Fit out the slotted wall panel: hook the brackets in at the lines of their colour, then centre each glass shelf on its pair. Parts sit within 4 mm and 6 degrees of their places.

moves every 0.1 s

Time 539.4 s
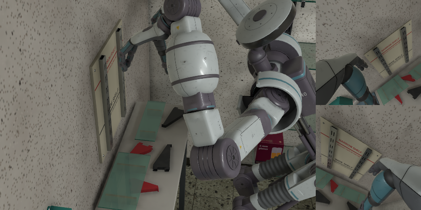C534 R513682651501600499404501528119t521486652i530630654m506630655e564657753 L491666553500600500596500472119t521514652i530370654m506370654e540700478

hold
B499501500
B498505501
B496510502
B494514503
B491519504
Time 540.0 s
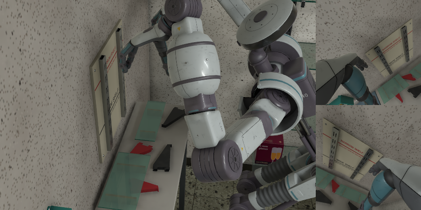C534 R513682648501600499404501527119t521486652i530630654m506630655e564657749 L492666549500600499596500473119t521514652i530370654m506370654e541700474

B489523505
B487527506
B486530507
B485533507
B484536507
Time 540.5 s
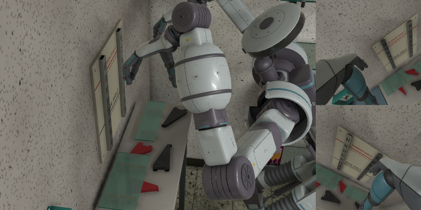C534 R516682629501600499403501525119t521486652i530630654m506630655e564657731 L496666530500600500597500475119t521514652i530370654m506370654e547700456

B483537508
B482538509
B482539509
B482539508
B482537508
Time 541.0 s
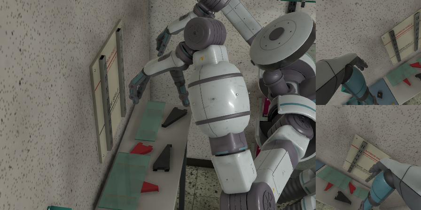C534 R519682603501600499402501522119t521486652i530630654m506630655e565657707 L503666503500600500598500478119t521514652i530370654m506370654e555700431

B483536508
B484534507
B486532506
B487528506
B488525506
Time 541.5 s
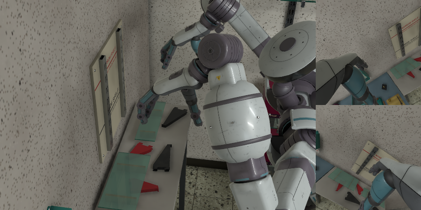C534 R523682581501600499402501520119t521486652i530630654m506630655e566657686 L509666481500600500598500480119t521514652i530370654m506370654e564700410

B490521505
B493517503
B495512502
B497507502
hold
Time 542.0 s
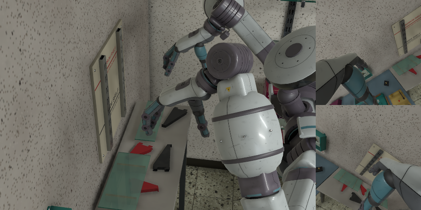C534 R525682570501600500402501518119t521486652i530630654m506630655e566656677 L512666470500600500598500481119t521514652i530370654m506370654e568701401

hold
hold
R500498500e497501499 L500498500
R501493499e492503498 L501494499e501494500
R501487499e489501497 L501488499e502488500
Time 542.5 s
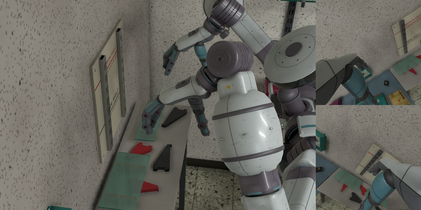C534 R525681571501600499402501518119t521486652i530630654m506630655e565657676 L512665471500600500598500482119t521514652i530370654m506370654e568699401

R501483500e490496496 L501482500e502483500
R501478500500500501500e492491496 L501477500500500501500e501480501
R501474500e493488495 L501473500e498478502
R501472499e495485495 L501472500e498476503
R501477499e497484496 L501478500e501478501
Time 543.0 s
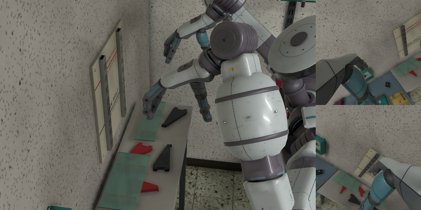C534 R525669571500600499402500518119t521486652i530630654m506630655e561652674 L513652471499600500598501482119t521514652i530370654m506370654e567688402

R500478500e499483497 L501479499e501479500
R500477500e500482498 L501477499e501479501
R501478500e501482498 L501478500e502479501
R501480500e501483499 L501480501e502481500
R501478500e502481499 L501478500500500501500e501480501
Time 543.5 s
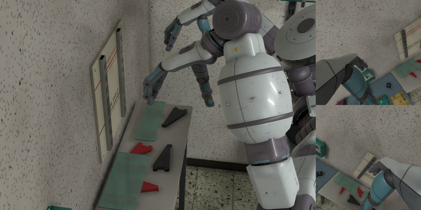C534 R526657570500600499402500518119t521486652i530630654m506630655e561643673 L513641471499600500598501482119t521514652i530370654m506370654e568677402

R501476500500500501500e503479498 L501476500e501478501
R501477500e504479499 L501477499e502478501
R501477500e505478499 L501477499e502478501
R501477500e506477499 L501477500e504477500
R501476500e508476498 L501476500e504477501
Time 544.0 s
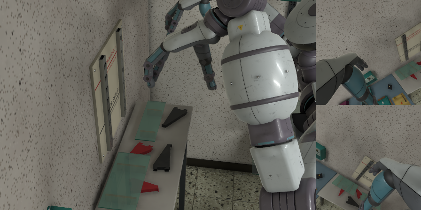C534 R526644570499600499402499518119t521486652i530630654m506630655e563632672 L514628470498600500598502482119t521514652i530370654m506370654e569665403

R501478500e508478498 L501478500e503479501
R501477500e509479498 L501477500e502479501
R500480500e509480499 L500480500e505481501
R500481500e511481499 L500481500e504482502
R499481500e512481498 L499481500e504482503
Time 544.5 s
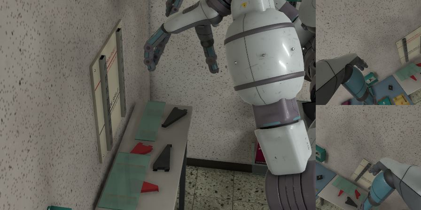C534 R527633570499600500402499518119t521486652i530630654m506630655e568621672 L514617470498600500598502481119t521514652i530370654m506370654e571654404

R498485500e512485498 L497485501e504484503
R496493501500500499500e512490499 L496492501500500499500e507487502
R495498501500500499500e508496499 L494498501e506492501
R495503501500500499500e501503500 L494503501500500499500
Re496506500
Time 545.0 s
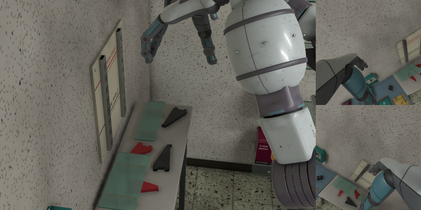C534 R525630571501600500402501518119t521486652i530630654m506630655e573617671 L512614471500600500598500482119t521514652i530370654m506370654e573649405

R498499500
hold
hold
R503503499497504500500t500502501i500498501m500497500e506494504 L496500508501502502500t500498501i500502501m500503500e504497498
R501509499494508500500t500506501i500494501m500494500e513488507 L485503518503503504500t500494501i500506501m500506500e503497499
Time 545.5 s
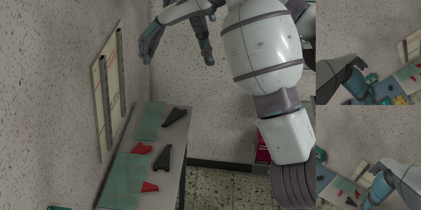C534 R524631570501600498402501520119t521487652i530629654m506630654e573616671 L511614472499600501598501481119t521513652i530371654m506371654e573648405

R499516500491513499500t500509501i500491501m500491500e517485509 L475508528506505506500t500491501i500509501m500509500
R498519499489515499500t500510501i500490500m500490500e520482509 L469510536508507507500t500490501i500510500m500510500
R497523499489516498500t500510500i500491500m500489500e515486506 L467513539509508507500t500490500i500509500m500511500
R498523499490517498500t500510500i500491500m500489500e507495505 L469512540510508508500t500490500i500509500m500511500
R499525499491517497500t500510500i500490500m500489500e498505502 L470514540512509508500t500490500i500510500m500511500
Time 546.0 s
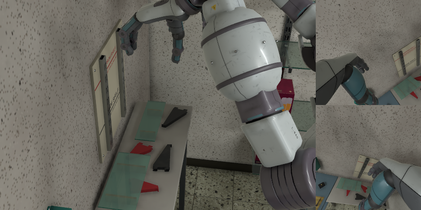C534 R523641569501598480411510545090t522503653i530613655m506613654e580610675 L495620491489598514594514470091t522497653i530387655m506387654e568653407

R499525498491517497500t500511500i500489500m500490500e495509502 L471515541513510508500t500489500i500511500m500510500e490523505
R498524498491518497500t500511500i500489500m500490500 L471516540515510509500t500489500i500511500m500510500
R498527499491518496500t500510500i500490500m500489500 L472521540516509509500t500490500i500510500m500511500
R497527499492518495500t500509500i500490500m500489500 L474522536517509508500t500491500i500510500m500511500
R497526499493518495500t500509500i500494500m500490500 L477522532517509508500t500491500i500511500m500511500
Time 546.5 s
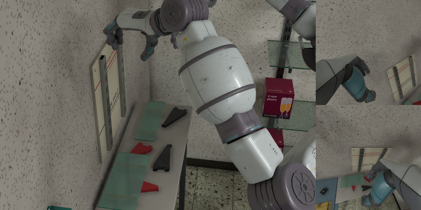C534 R522655568499594465431525568058t522518653i530596655m506596655e577616676 L480629513481589541585536461058t522482653i530404655m506404655e564665409

R497526499494518495500t500508500i500495500m500495500 L478524524518508508500t500491500i500511500m500511500
R497526499494518495500t500502500i500495500m500497500 L480527518518507508500t500491500i500506500m500505500
R497526499495518494500t500503500e492508496 L482530510519505509500t500491500i500506500m500505500
R497526499495518494500t500502499i500497499m500498499e492507495 L483534504519503509500t500499499i500504499m500502499
R497525499495517494500t500501500i500500499m500499500e492508496 L485538493518501508500t500491498i500510498m500506499
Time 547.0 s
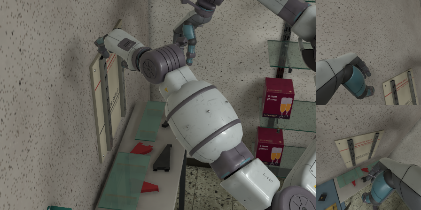C534 R520669567494590456460539583043t522526653i530589655m506590654e572621674 L470642522475569568574559467034t522469653i530416655m506415654e570681406

R497523499496516494500t500501500i500501500 L487541486516500508500t500499500i500501500m500502500e530523483
R497520499497515495500 L490539482514499507500t500497500i500501500
R498517499498513495500 L494535481511498506500t501491498i500504499m500503499
R498518500498512495500 L496534481508497505500t500501500i500498500m500499500
R497516500498511496500 L497532482506497504500i500496501
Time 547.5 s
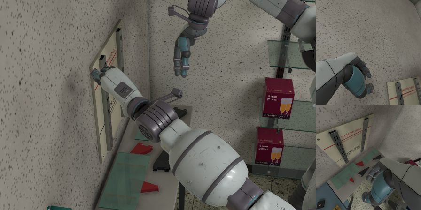C534 R519680567491588452487546588043t522526653i530590655m506589654e568626672 L465661514467549581567573484022t522462652i530422653m506419654e583691399

R497515500498511496500 L498530483504497503500
R497515500498511496500 L500528484504497503500
R498515500499510496500 L501527484503497503500
R498514500499510496500 L502529483503496503500
R497514499499511496500 L503529483502496504500
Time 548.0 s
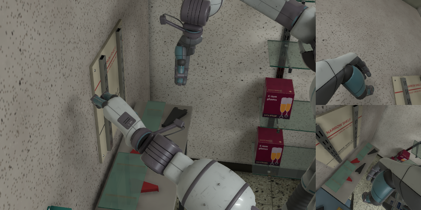C534 R517688567487587452508549587043t522527653i530590655m506589654e566630671 L464675505459541581563577493031t521467653i530417655m506416654e593706398

R497516499499512496500 L504530482501496504500
R497519499498513496500 L506534480501496504500e523548513
R496522499498516495500 L509540477501496504500
R495525500498518493500 L512546475500495504500
R495525499498518493500e493511494 L515547474498494505500
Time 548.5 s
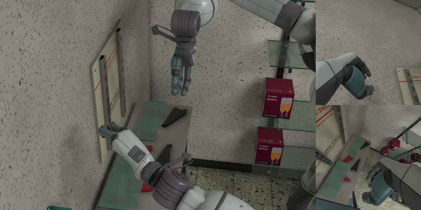C534 R515699566483587453535550579043t522527653i530590655m506589654e562636669 L468695493449536578557582499031t521467653i530417655m506416654e607734407

R495525499499518493500 L519547475497495506500
R495525499499519494500 L522547478496496507500e540559543
R495527499499519494500 L525548480495496508500e540555546
R495525499498519494500 L528546483494496510500e539549549
R495526499498519493500 L531545486493497511500
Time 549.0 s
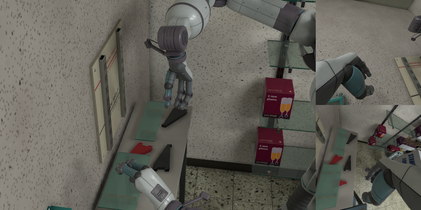C534 R512713566478588458565546561043t522527653i530590655m506589654e558643667 L479720481437534570545589497031t521467653i530417655m506416654e629763428

R494524499499519494500 L534539489492498513500
R494526499499519494500e494523498 L534534493492498514500
R494526498498519494500e495526500 L529526497493499514500
R494526499498519494500 L522517500494500512500
R494525498499519494500 L516510501495500509500
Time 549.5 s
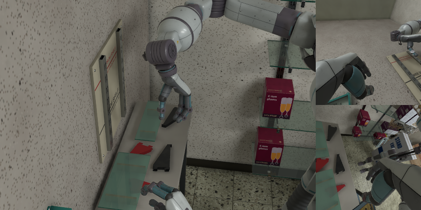C534 R509726565474590464587538532043t522527653i530590655m506589654e556654666 L495735476426526563523596487031t522468653i530417655m506416654e644779454

R494526498499519494500 L510507502497500506500
R494526497498519494500
R493526498498519494500
R493526498498519494500
R493525497498519494500
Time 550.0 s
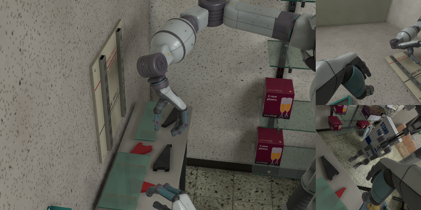C534 R505740565473592472596528499043t522527653i530590655m506589654e555664666 L497737476425524562518597484031t522468653i530417655m506416654e645780459

R494525497498519494500
R494525497499519494500
R493525497499519494500
R493525497498519494500
R493526497498519494500 L500500500
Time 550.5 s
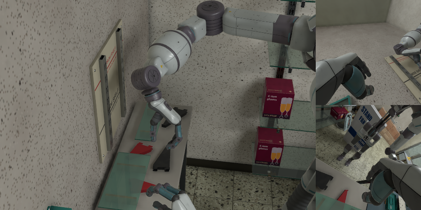C534 R502753563475595479592516465043t522527653i530590655m506589654e554673665 L497737476425524562518597484031t522468653i530417655m506416654e645780458

R493526497498519494500
R492525496498518494500
R492525497498518493500
R493525497498519493500e502515500
R493525497498519493500
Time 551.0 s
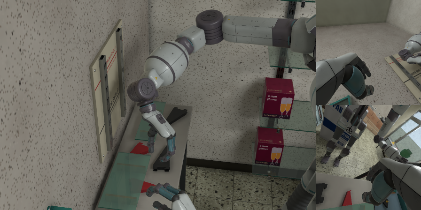C534 R498767562481597484576504435043t522527653i530590655m506589654e555683665 L497737476425524562518597484031t522468653i530417655m506416654e645780458

R493525496498518493500
R493526496498518492500
R493525496498518492500
R493523497498517492500
R494521497498516492500
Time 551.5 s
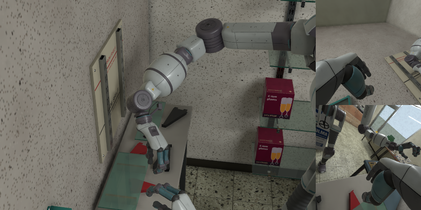C534 R495780560491599486551492414043t522527653i530590655m506589654e556692663 L497737476425524562518597484031t522468653i530417655m506416654e645780458

R495517498499514493500
R497513498499512494500
R498509499499508496500
hold
hold
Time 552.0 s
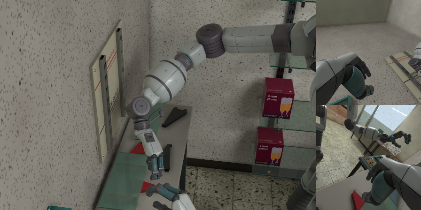C534 R494787559498599485534487407043t522527653i530590655m506589654e556697662 L497737476425524562518597484031t522468653i530417655m506416654e645780458

hold
hold
hold
R501500500
hold
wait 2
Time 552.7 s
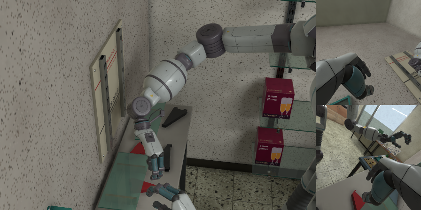C534 R494787559498599485534487407043t522527653i530590655m506589654e557697663 L497737476425524562518597484031t522468653i530417655m506416654e645780458

R500506500501506499500
R499511501502512498500
R500514502502515498500
R499512503501516498500
R500512502501516498500
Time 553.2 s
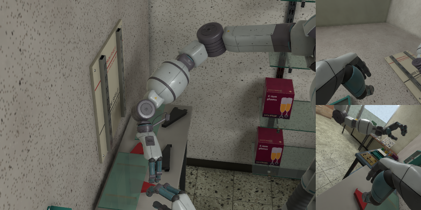C534 R494792560499599488514488402043t522527653i530590655m506589654e558696665 L497737476425524562518597484031t522468653i530417655m506416654e645780458

R500513502501515498500
R499513502501515498500
R499514502502514499500
R499519501505509499500
R500524499507503499500
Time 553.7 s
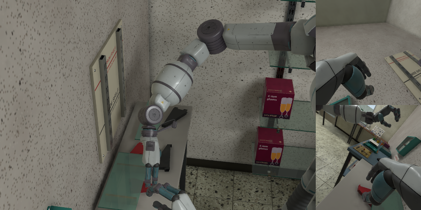C534 R493799561499600493490493401043t522527653i530590655m506589654e558694666 L498737476425524562518597484031t522468653i530417655m506416654e645780458

R500524498506500500500
R500518499
R500511500
R501506500
R500502500
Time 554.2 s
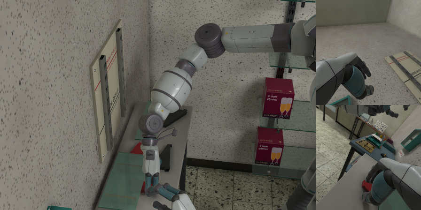C534 R494808561500600498490498401043t522527653i530590655m506589654e556696661 L497737476425524562518597484031t522468653i530417655m506416654e645780458

hold
hold
hold
Rt500502500i500498500m500498500
R500499499t500505500i500495500m500495500
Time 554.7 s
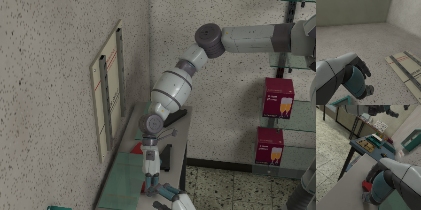C534 R494808561500600498490498401041t522528653i530589655m506588654e556696661 L497737476425524562518597484031t522468653i530417655m506416654e645780458

Ri500495500m500495500
Rt500504500i500495500m500495500
Rt500504500i500495500m500495500
Rt500504500i500495500m500495500
Rt500504500i500495500m500495500
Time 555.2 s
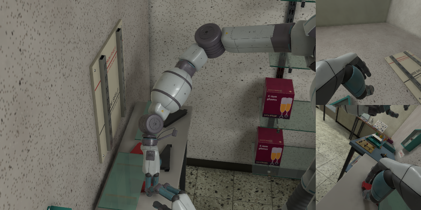C534 R494808561500600498490498401027t522534653i530580655m506581655e555696661 L497737476425524562518597484031t522468653i530417655m506416654e645780458

Rt499499500i500495500m499500500
Ri500495500m500501500
Ri500495500
Ri500495500
Ri500494500
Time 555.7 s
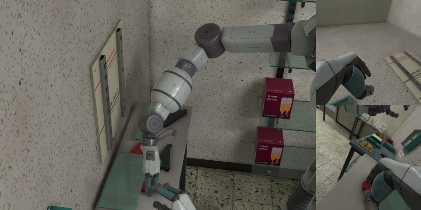C534 R494808561500600498490498401025t521532653i530573655m506581655e555696661 L497737476425524562518597484031t522468653i530417655m506416654e645780458

Rt501505499i500497499m500498499
Rt501514497i500494497m500495498
Rt502517496i500493497m500495498
Rt502516496i500491497m500495499
R501498500t502518495i500489496m500494498
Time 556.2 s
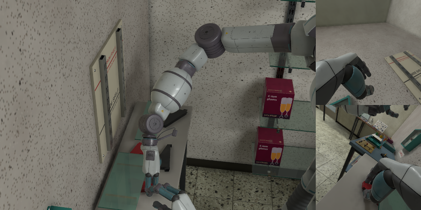C534 R494808561500600498490498401020t521535653i530573654m506580654e555696661 L497737476425524562518597484031t522468653i530417655m506416654e645780458

R503496500t502520495i499487495
R508495498m500493497
R514497494t502521494i499486495m500492497
R520499491t502522494
R523499489t502522493
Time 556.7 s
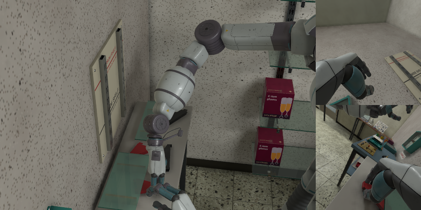C534 R500806558499600498490498401020t521536653i529572654m505579654e555693662 L497737476425524562518597484031t522468653i530417655m506416654e645780458

R525499489t502524492i500484494m501492497
R526500488t503527491i500482493m501491497
R527500488t503528491i499481493
R525499489m500490496
R517491493
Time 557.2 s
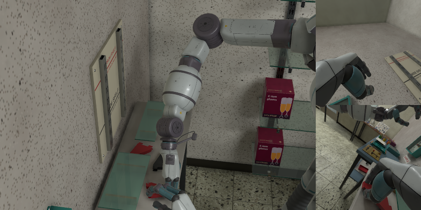C534 R513806552499600498490498401019t521536653i529572655m506579654e553685660 L497737476425524562518597485031t522468653i530417655m506416654e645780459

R508483498499500499500
R500480502495501499500
R499484505493502499500
R499491506494502500500
hold
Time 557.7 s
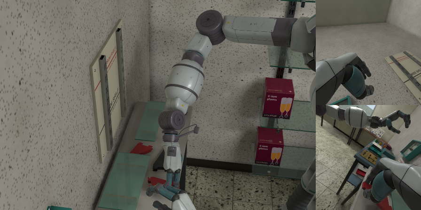C534 R514798553499600490487490401019t521536653i529572655m505579654e557684667 L498736477425524562518597484031t522468653i530417655m506416654e645780458

hold
hold
hold
hold
hold
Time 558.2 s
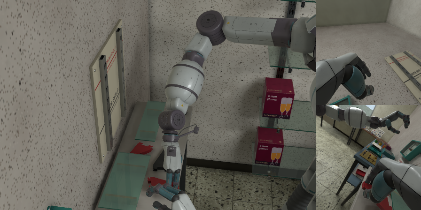C534 R514798553500600490487490401019t521536653i529572655m505579654e557685668 L497737476425524562518597484031t522468653i530417655m506416654e645780458

hold
hold
hold
R498492504496501500500
R495482508490503500500
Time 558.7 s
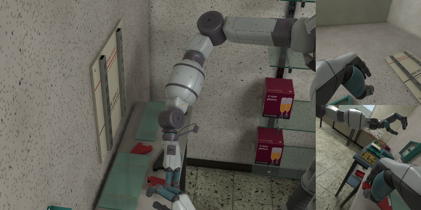C534 R513796554500599487486487402019t521536653i529572655m505579654e558686670 L497737476425524562518597485031t521468653i530417655m506416654e645780458

R492472513485504501500
R490466516483505501500
R487461518481505501500
R485458518480505501500
R484456519480505501500
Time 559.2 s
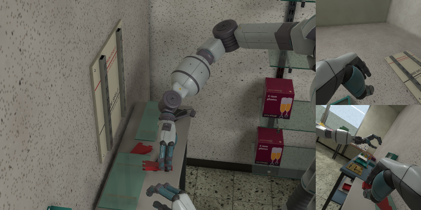C534 R507777561495590457479457412019t521536653i529572655m505579654e578703688 L498737476425524562518597484031t522468653i530417655m506416654e645780458

R483454519480505501500
R484454518480505501500
R485453517480505502500t502528490
R485451515479504502500
R485451514479504502500
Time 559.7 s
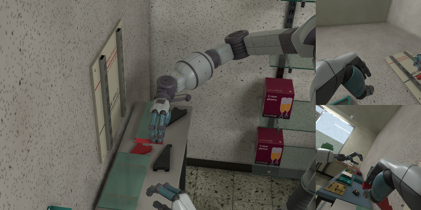C534 R499751568489570429474429434019t521536653i528572655m505579654e593717694 L498737476425524562518597484031t522468653i530417655m506416654e645780458

R486451513479504502500
R487450514480504502500
R487449514480503502500
R487449515479502502500
R486451517479502502500
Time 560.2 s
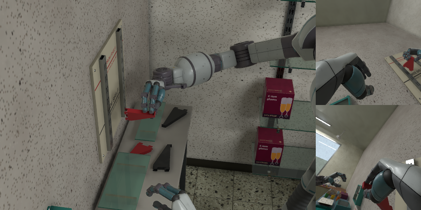C534 R491724576482541410474410464019t521536653i528572655m505579654e599729692 L498737476425524562518597484031t522468653i530417655m506416654e645780458

R485452518479502502500
R484454520479501502500
R483459521480501502500e495524477
R482468520482500502500
R483478516484499501500
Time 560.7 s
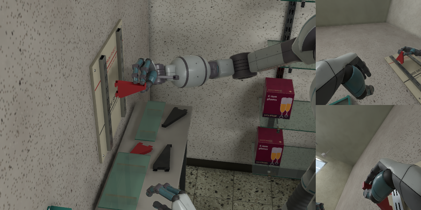C534 R483702586480509402477403496019t521536653i528572655m505579654e598739683 L498737476425524562518597484031t522468653i530417655m506416654e645780458

R485485512487499501500
R488493507491500501500
R493497502495500501500
R498498500
R500499500499500500500
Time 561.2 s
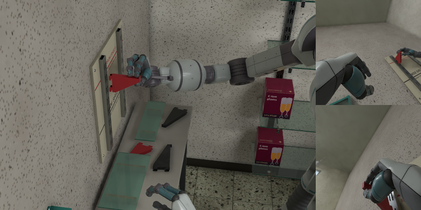C534 R479699588481498402478403506019t521536653i528572655m505579654e595743676 L497737476425524562518597484031t522468653i530417655m506416654e645780458

hold
R500501500
R497502500499500498500
R495504501497501497500
R493504501
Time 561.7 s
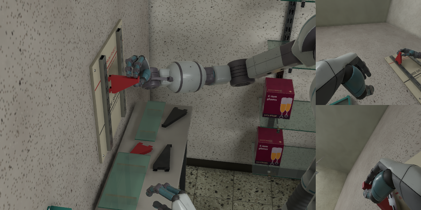C534 R477700589480496402475404509019t521536653i528572655m505579654e595744675 L497737476425524562518597484031t522468653i530417655m506416654e645780458

R493501501499500499500
R492499501
R493500501
R495501500
hold
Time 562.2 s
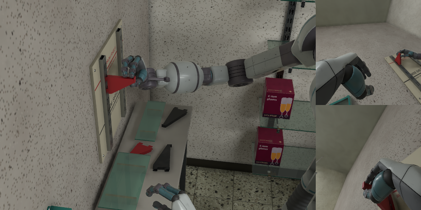C534 R474700589480495402475404510019t521536653i528572655m505579654e592743673 L497737476425524562518597484031t522468653i530417655m506416654e645780458

hold
hold
R497499501
R493499502
R494500501500500499500
R497501500
